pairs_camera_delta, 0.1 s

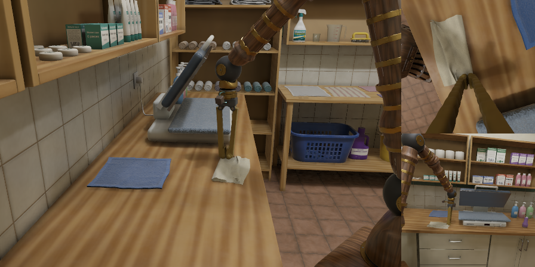R 99 75 1311, 0 96 27, -96 -7 26, 0. Camera 1415, 0 -95 -32

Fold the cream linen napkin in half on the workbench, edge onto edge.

position x=+1 y=+2 z=+0 rotation rx=-0.1 ry=+0.0 rz=-0.1 grip=+1
